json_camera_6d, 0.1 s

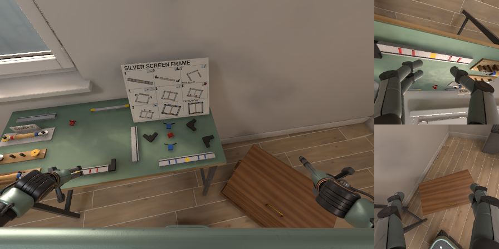R 488 186 657, 46 0 89, 62 71 -33, 126, tips 0 -75 146, 12 74 147, -12 74 147. L -490 205 732, -25 13 96, -92 27 -27, 54, tips 0 36 146, 12 -35 147, -12 -35 147. Base. Head 0 56. Camera 801, 0 -56 -83
{"right": {"position": [0.488, 0.186, 0.657], "rotation": [0.628, -0.705, -0.331, 0.625, 0.709, -0.327], "gripper": 0.126, "thumb": [0.000, -0.075, 0.146], "index": [0.012, 0.074, 0.147], "middle": [-0.012, 0.074, 0.147]}, "left": {"position": [-0.490, 0.205, 0.732], "rotation": [0.289, 0.956, -0.051, -0.925, 0.265, -0.273], "gripper": 0.054, "thumb": [0.000, 0.036, 0.146], "index": [0.012, -0.035, 0.147], "middle": [-0.012, -0.035, 0.147]}, "base": [0.000, 0.000, 0.000], "head": [0.002, 0.978]}

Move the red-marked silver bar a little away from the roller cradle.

{"right": {"position": [0.487, 0.185, 0.657], "rotation": [0.626, -0.706, -0.331, 0.626, 0.709, -0.326], "gripper": 0.126, "thumb": [0.000, -0.075, 0.146], "index": [0.012, 0.074, 0.147], "middle": [-0.012, 0.074, 0.147]}, "left": {"position": [-0.491, 0.206, 0.734], "rotation": [0.291, 0.955, -0.053, -0.924, 0.266, -0.274], "gripper": 0.053, "thumb": [0.000, 0.036, 0.146], "index": [0.012, -0.035, 0.147], "middle": [-0.012, -0.034, 0.147]}, "base": [0.000, -0.002, -0.001], "head": [0.001, 0.978]}
